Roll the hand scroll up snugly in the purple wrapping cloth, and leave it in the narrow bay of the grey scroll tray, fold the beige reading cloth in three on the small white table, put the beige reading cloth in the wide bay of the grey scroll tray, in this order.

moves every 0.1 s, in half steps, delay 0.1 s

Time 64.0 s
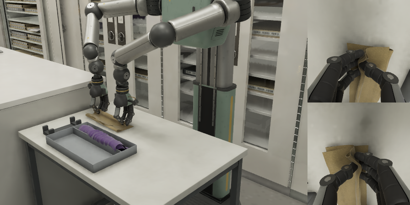C520 R426656661500600500573500569000t500490644i523501644m500507647r477501645e421535716 L462657624500600500427500431000t500510643i523501645m500492646r477502646e509548579

hold
hold
R503498503 L504498500
R506498504t500502498i500505501m500498498r500503500 L508498503t500500499i500495501m500500499r500497500
R506498504t500491500i500516502m500510500r500515502 L508498503t500510501i500483502m500490500r500484501
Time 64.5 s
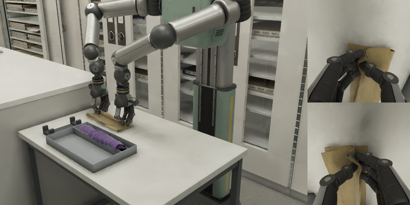C520 R427657661500600500573500569000t500490644i523501644m500507647r477501645e421536717 L462657624500600501427500431000t500510643i523501645m500492646r477502646e509549579

R506498504t500483501i500525502m500517500r500524502 L508498503t500518502i500478501m500482500r500475501
R509498505t500481501m500518500r500521501 L509498505t500519502i500476501m500482500r500480500
R512498508t500486501i500515501m500514500r500515500 L512498508i500483500m500488500r500482500
R518498512 L516498513
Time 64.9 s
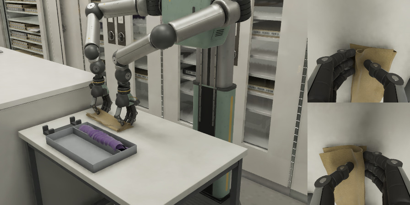C520 R427657662500600500573500569025t500478645i523521647m500520647r477520647e421536718 L464657625500600500428500431027t500522644i523482646m500478646r477483647e509549579

R522498517 L520498518r500493500
R522496517 L520498518t500501500
R520496518 L523496519
R523494519 L523494519
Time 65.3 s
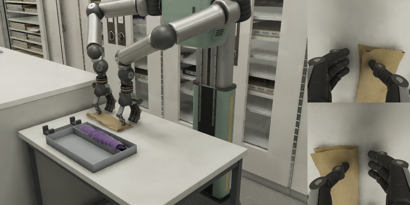C520 R431656665500600500573500568040t500470645i523527647m500528647r477528647e422536721 L467657628500600500427500431040t500530645i523472646m500472646r477473647e510550579

R522488517 L520488518
R513468510 L513468510
R503448501500506500500 L503448501500494500500
R494450490500526500500 L493450492500474500500
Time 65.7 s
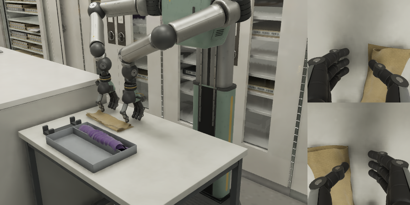C520 R435653669500600500573500569040t500470645i523528647m500528647r477528647e423535726 L471654632500600500428500431040t500530645i523472646m500472646r477472647e510549578

R488466481500546500500 L484466487500454500500
R484482476502558499500 L479482485500444500500
R484492476502562499500 L478494483500438500500
R485496478501564502500 L480498482500434500500
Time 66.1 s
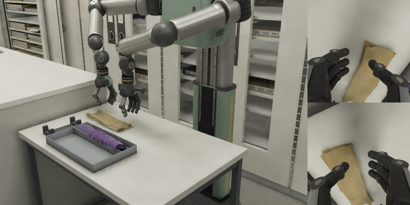C520 R432645665500600500590500544040t500470645i523528647m500528647r477528647e423533726 L467646629500600500451500413040t500530645i523472646m500472646r477472647e510547576

R487496477501564502500e493500477 L481496484500436500500e497506508
R487496477500564500500e492498475 L481496484500436500500e491488510
R485494478500566500500 L479496485500436500500e493490509
R484494476500566500500 L479496485500436500500
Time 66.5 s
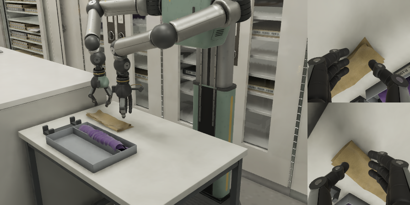C520 R428645660500600500600500496040t500470645i523528647m500528647r477528647e422533722 L462645626500600500499500400040t500530645i523472646m500472646r477472647e510547577

R487496477500564500500 L479496485500436500500
R485496478501564502500 L481496484500436500500
R487496479501560502500 L481498486501438502500e493492509
R491496482500548500500 L485498489499452503500
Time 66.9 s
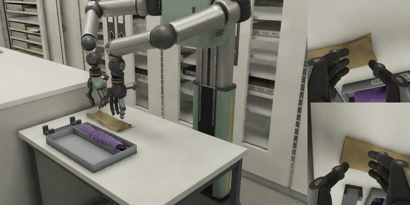C520 R424644655500600500586500449040t500470645i523528647m500528647r477528647e421534718 L457645622501600500546500411040t500530645i523472646m500472646r477472647e510549578

R494496490500534500500 L490496491498466501500
R498496494500520500500 L499498496500482500500
hold
hold
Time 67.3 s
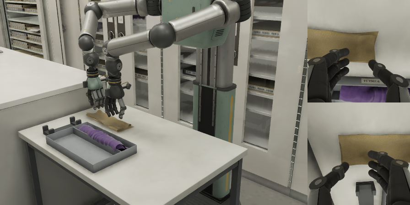C520 R422644653500600500569500427040t500470645i523528647m500528647r477528647e420535716 L454645620500600500569500427040t500530645i523472646m500472646r477472647e509548579

L503498501500500500500
hold
hold
R503500503 L504498499
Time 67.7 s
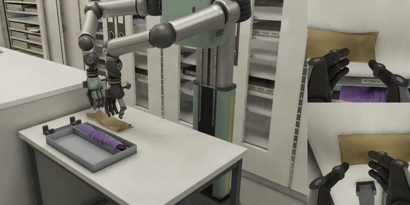C520 R422644652500600500568500427040t500470645i523528647m500528647r477528647e420535716 L454645620500600500569500427040t500530645i523472646m500472646r477472647e509548579

hold
R504498500
hold
hold
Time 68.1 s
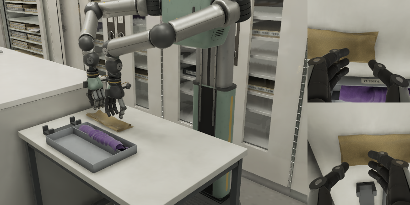C520 R423644653500600500568500427040t500470645i523528647m500528647r477528647e420535716 L454645620500600500569500427040t500530645i523472646m500472646r477472647e509548579

R505514502 L501514504
R508530503500502500500 L501530508500502500500
R510540504500504500500 L502540510500504500500
R510544504e499516487 L504544509500504500500
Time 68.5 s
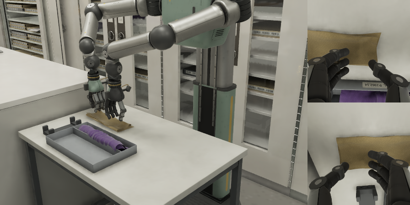C520 R423649653500600500568500426040t500470645i523528647m500528647r477528647e420537715 L453649621500600500568500427040t500530645i523472646m500472646r477472647e509550581

R508538503 L504538505
R505530502 L505528502
R504524500500502500500 L503522501
R502518499 L503520501
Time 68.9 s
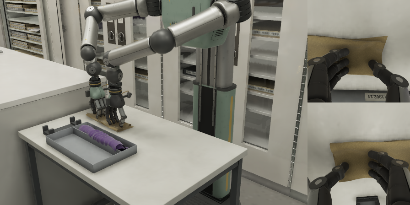C520 R424657654500600500567500426040t500470645i523528647m500528647r477528647e420540713 L454657622500600500567500426040t500530645i523472646m500472646r477472647e509555585

R503510501
Ri500501500 L504508499
R503508501500500500500t500501500 Lm500499501
hold
Rr500501501 Li500499501r500499501
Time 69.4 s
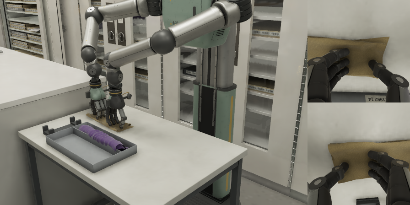C520 R424658654500600500567500425040t500470645i523527646m500527646r477527646e421541712 L454658623500600500567500426039t500530645i523472646m500473646r477473646e509556586

Rt500502500i500499500m500499500r500499500 Lt500499501i500501501m500501501r500501501
Rt500505500i500495500m500496500r500496500 Lt500496500i500504500m500504500r500504500
Li500504500m500505500r500505500
Rt500505500m500496500r500496500 Lt500495500i500505500m500505500r500505500
Rt500505500i500495500m500495500r500496500 Lt500495500m500505500r500505500
Rt500505500i500495500r500495500 Li500505500m500505500r500505500
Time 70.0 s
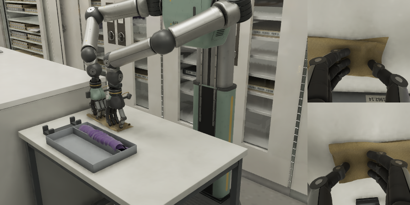C520 R424658653500600500567500425035t500472645i523525647m500525646r477526646e421541712 L453658623500600500567500426035t500528645i523474646m500475647r477475647e509556586

Rt500505500i500495500m500495500 Lt500496500i500505500m500506500r500505500
Rt500505500i500494500m500495500r500495500 Lt500496500i500505500r500506500
Rt500505500m500495500r500495500 Lt500496501i500506500m500506500
Rt500505500i500499500m500495500r500494500 Lt500496500m500507499r500506499
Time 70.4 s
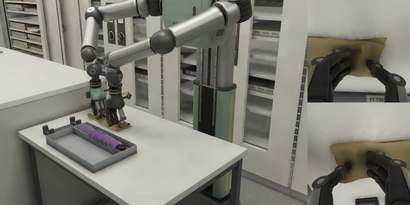C520 R425658653500600500567499425027t500477645i523524647m500522647r477524647e421541712 L453658623499600501567501426029t500524645i523476647m500477647r477477647e509556586

Rm500495500 Lt500495500i500507499m500507499r500507499
Rt500504500i500499499m500495500r500499499 Lt500495500i500502499m500503499r500507499
Rt500504500m500494500 Lt500495500
Rt500504500 Lt500495500r500505500
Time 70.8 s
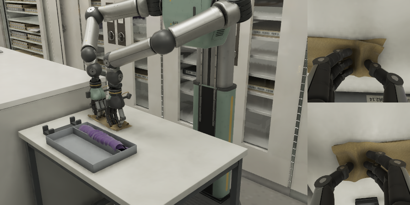C520 R425658653500600499567499426019t500481645i523524647m500517647r477524647e421541712 L453658623499600501567501426023t500520645i523478647m500479647r477483647e509556586

Rt500504500i500499500m500498499 Lt500495500m500502499r500505500
Rt500504500r500500501 Li500501499r500505500
Rt500504500 Lt500496501i500501500r500506500
Rt500504501m500499500 Lt500496501m500501500r500501500
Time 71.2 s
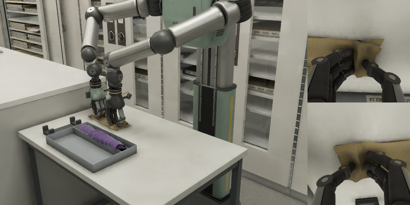C520 R425658653500600499567499425015t500485644i523524647m500518647r477524647e421541712 L453658623500600501567501426019t500515645i523477647m500478647r477486647e509556586

Lt500496500
Rt500504501 Lt500495500r500501499
Rt500505500 Lt500495500i500501500
Rt500505500r500499500 Lt500495500
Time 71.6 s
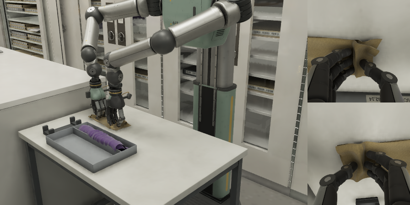C520 R424658653500600499567499425012t500489645i523524647m500519647r477525647e421541713 L453658623499600500567501426013t500510645i523476647m500479647r477485647e509556586

Rt500505500 Lt500495500r500501500
Rt500501499m500497499r500498499
Rt500504498i500496499m500495499r500496499 Lt500495500
Rt500507497i500494499m500493498r500493499 Lt500499499i500502499m500502499r500502499
Rt500508497m500493498r500493499 Lt500496498i500505499m500504499r500505499
